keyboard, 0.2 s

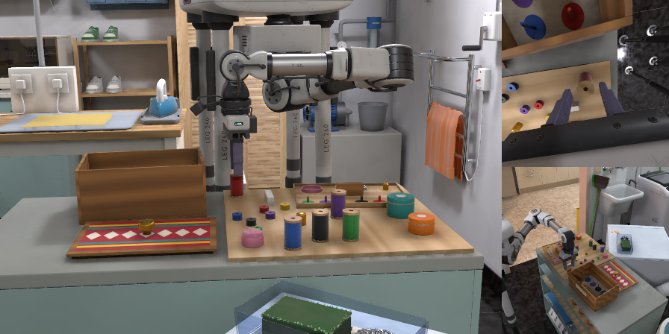R -37 313 1337, 0 100 1, -14 -1 99, 47. Base. Camera 390, 0 23 97, 100 2 0

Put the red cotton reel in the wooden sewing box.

> f12
